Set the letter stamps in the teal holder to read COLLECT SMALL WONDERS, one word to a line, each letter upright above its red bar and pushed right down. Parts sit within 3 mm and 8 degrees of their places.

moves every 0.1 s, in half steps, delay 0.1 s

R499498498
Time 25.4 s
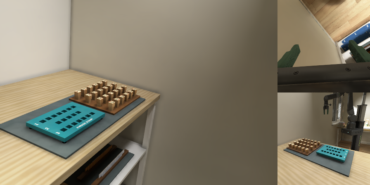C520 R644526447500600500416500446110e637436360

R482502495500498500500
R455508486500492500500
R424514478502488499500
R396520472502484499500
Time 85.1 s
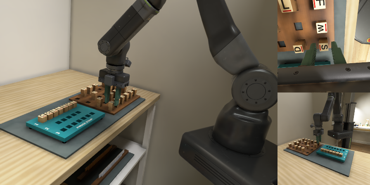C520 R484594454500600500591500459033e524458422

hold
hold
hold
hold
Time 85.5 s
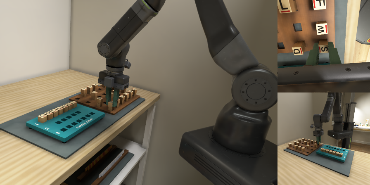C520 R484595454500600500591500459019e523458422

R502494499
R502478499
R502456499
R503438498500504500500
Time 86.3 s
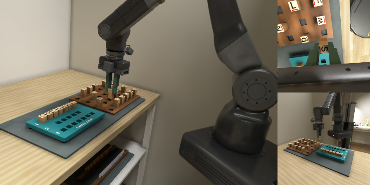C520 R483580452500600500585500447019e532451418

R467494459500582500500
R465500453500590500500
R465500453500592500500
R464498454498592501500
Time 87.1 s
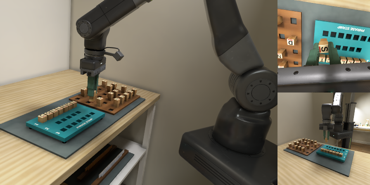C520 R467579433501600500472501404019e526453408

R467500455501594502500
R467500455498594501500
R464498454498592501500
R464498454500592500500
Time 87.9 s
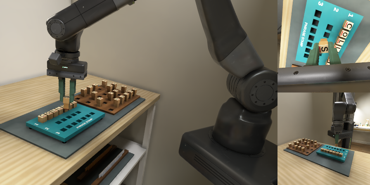C520 R451579414501600500400501509019e518458398

R481520474498554501500
R492514488500528500500
hold
hold
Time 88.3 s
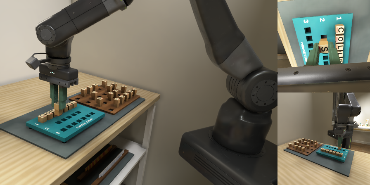C520 R447583409501600500409501540019e514462395

R503498501499500503500
hold
R503508501500500500500
R503522501
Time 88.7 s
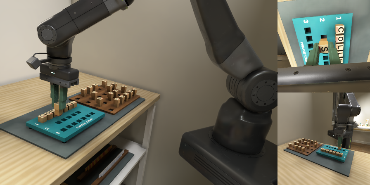C520 R447583409500600500409500541019e514462395

R503530501
R503528501
R503522501
R503520501
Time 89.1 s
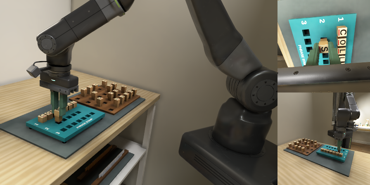C520 R447589409500600500409500541019e511465395

R503520501
R502526499
R502530499
R503530501
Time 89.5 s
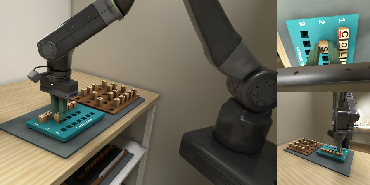C520 R447593409500600500409500540019e509466395

R503526501
R503520501
R502516499
hold
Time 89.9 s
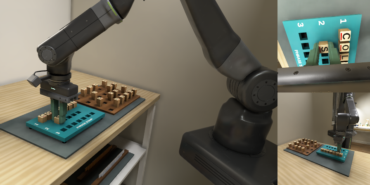C520 R447595410500600500409500540019e508468395

hold
R502508499500500500510
R502500499500500500514
hold
R502498499
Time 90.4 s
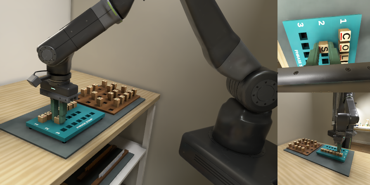C520 R447595410500600500409500540019e508468395

hold
R503492501
R503476501
R503458501
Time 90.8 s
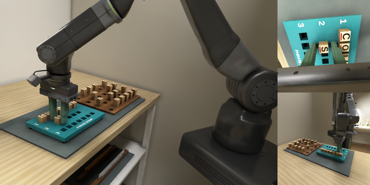C520 R447594409500600500409500540033e508468395

R503454505
R503462512
R504474536
R504484562
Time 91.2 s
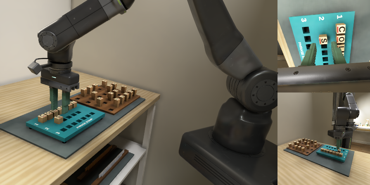C520 R447586411500600500408500540033e512464396

R505492594
R507498619
R508500628
R508498628
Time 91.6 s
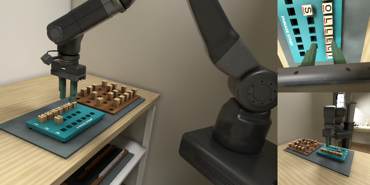C520 R448585433500600500409500540033e513464406

R508498628
R508500628
R508504628
R507510623
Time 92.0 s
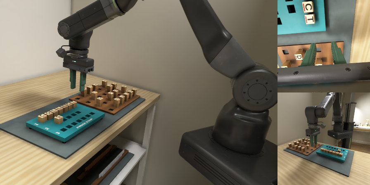C520 R449585461500600499409500540033e512468421

R508518602
R507522571
R504514536
hold
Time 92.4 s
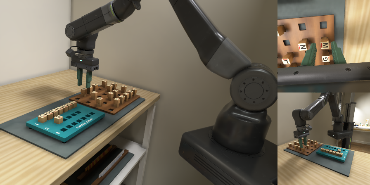C520 R450589480500600499409500540033e510475434

hold
hold
R503516501
R504532500
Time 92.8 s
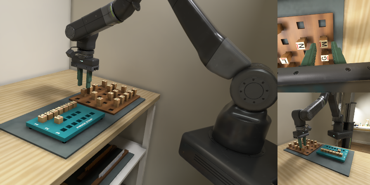C520 R450589481500600500409500540033e510476434

R504530500
R502518499500500500467
hold
hold
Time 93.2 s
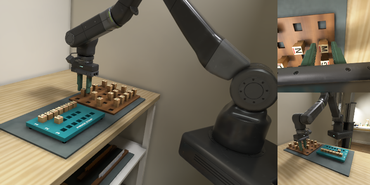C520 R450595481500600500409500540033e508479435

hold
hold
hold
R503496501
R504478500
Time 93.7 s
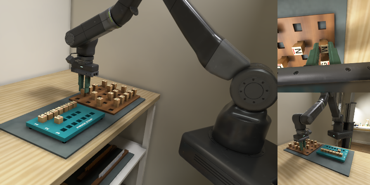C520 R450595481500600500409500540019e508479435

R503456498
R501436494
R501432487
R500444467
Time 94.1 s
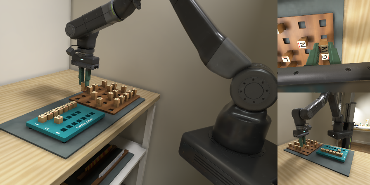C520 R450585480500600500409500540019e510475434

R501464442
R501482412
R502492392
R501496383
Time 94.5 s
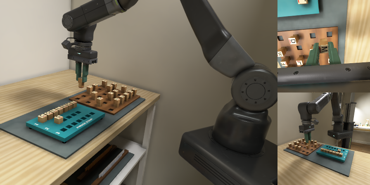C520 R450579465500600500409500540019e514468426

R500498381
R500500381
R500500381
R502502380
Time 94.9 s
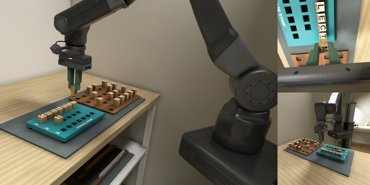C520 R450579440500600500409500540019e515462412

R501508386
R502516406
R502520432
R502514466
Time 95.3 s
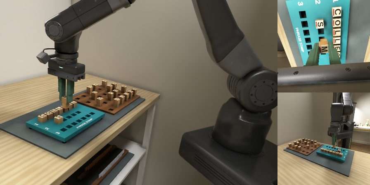C520 R450582418500600500409500540019e516460400

hold
hold
hold
hold
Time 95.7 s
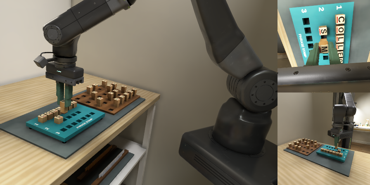C520 R450583415500600500409500540019e515461398

hold
R503514501
R503530501
R503532501
R503526501
R503520501
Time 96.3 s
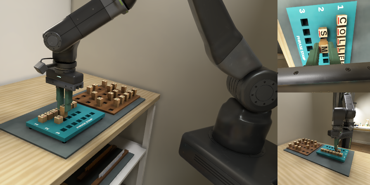C520 R450588415500600500409500540019e513463398

R502520499
R502522499
R503526501
R503526501
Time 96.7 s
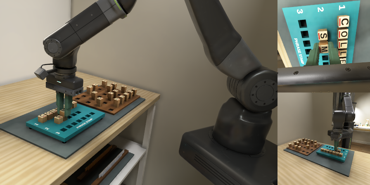C520 R450592415500600500409500540019e510465398

R503526501
R503520501
R503516501
R503518501
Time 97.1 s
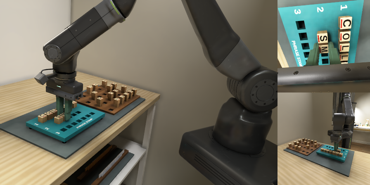C520 R450595415500600500408500540019e509467398

hold
hold
R503508501500500500510
R502500499500500500514
R502498499
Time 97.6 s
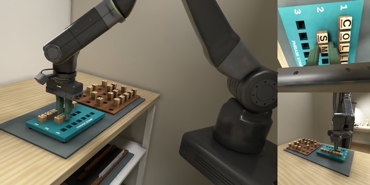C520 R450595415500600500408500540019e509467398

hold
hold
R503494501
R503476501
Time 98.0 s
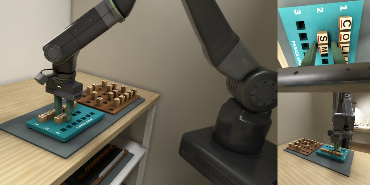C520 R449595415500600500408500540033e509467398

R503458501
R503456505
R508464512
R513474535
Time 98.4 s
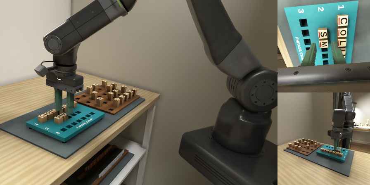C520 R450588415500600500408500540033e513463398

R521482563
R531492594
R538496616
R542498625
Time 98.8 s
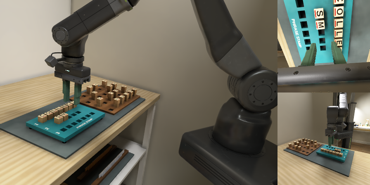C520 R454585428500600500408500540033e516461405

R543498627
R541500628
R541500628
R543498627
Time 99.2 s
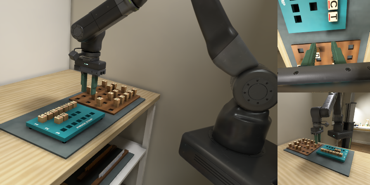C520 R462585456500600499408500540033e519461420

R543498627
R542498625
R542500625
R542504625
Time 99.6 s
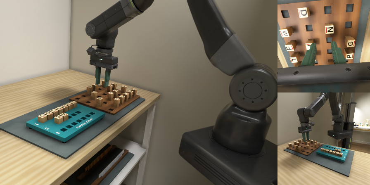C520 R471585483500600499408500540033e522465435

R540510622
R533518600
R525522572
R514514536
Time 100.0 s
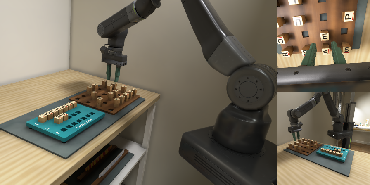C520 R479587509500600499408500540033e524472450

hold
hold
hold
R500516500
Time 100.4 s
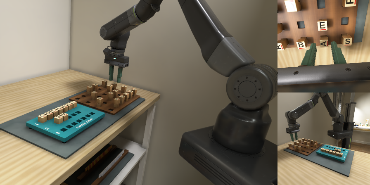C520 R481589513500600500408500540033e524474453

R500532500500502500500
R502532499
R501518497500500500467
R501508497
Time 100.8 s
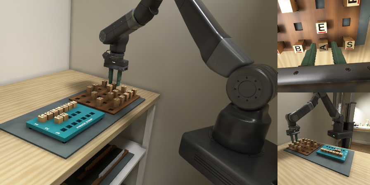C520 R480594514500600500409500541033e522477455

R502502499
hold
hold
hold
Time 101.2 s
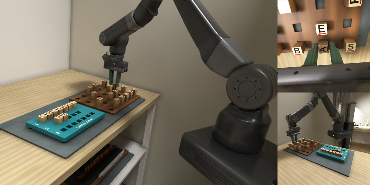C520 R480595513500600500409500541019e522478455

R502494499
R502476499
R502456499
R501438494501498502500
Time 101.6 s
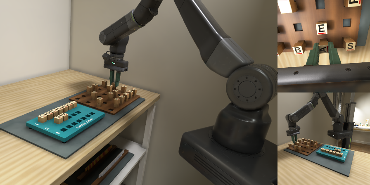C520 R480594513500600500409500541019e522477455

R500432488500492500500
R494444473500474500500
R487464454500454500500
R480482432500434500500
